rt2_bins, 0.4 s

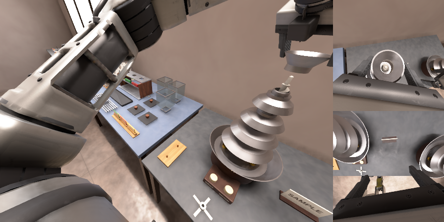R 387 -309 362, 0 0 -100, 0 -100 0, 110. L 542 -91 517, 51 -39 -77, -61 -79 0, 82. Base. Head 31 38. Camera 114 45 574, 67 41 -61, 52 -85 0

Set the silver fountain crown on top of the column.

0 128 128 128 128 128 128 0 129 128 118 128 128 128 87 128 128 128 128 128
